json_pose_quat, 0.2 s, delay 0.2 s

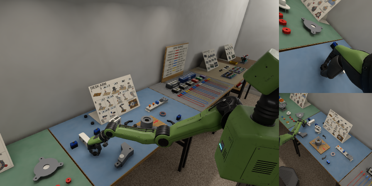R 726 -189 15, 0 0 -100, 100 -8 0, 10, tips 15 28 124, 16 63 125, 6 44 67, -10 40 59. Base. Camera 388 506 826, 12 -88 -46, -98 -16 6
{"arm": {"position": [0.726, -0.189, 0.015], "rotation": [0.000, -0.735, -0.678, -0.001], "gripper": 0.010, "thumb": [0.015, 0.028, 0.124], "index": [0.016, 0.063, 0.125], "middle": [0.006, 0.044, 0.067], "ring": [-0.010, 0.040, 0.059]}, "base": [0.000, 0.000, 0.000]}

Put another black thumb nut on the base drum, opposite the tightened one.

{"arm": {"position": [0.705, -0.210, 0.046], "rotation": [0.020, -0.773, -0.634, -0.007], "gripper": 0.000, "thumb": [0.017, 0.042, 0.121], "index": [0.017, 0.050, 0.121], "middle": [0.006, 0.044, 0.064], "ring": [-0.010, 0.041, 0.057]}}
